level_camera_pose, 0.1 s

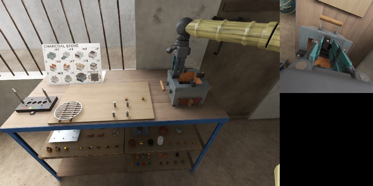R 220 400 706, 0 100 0, -6 0 100, 29. Base. Head -9 39. Camera 618, 0 64 77, 100 0 0
R555600427500600500494500600029 B500500500 E500500

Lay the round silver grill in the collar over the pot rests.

R551596425500600501494499600029 E501500
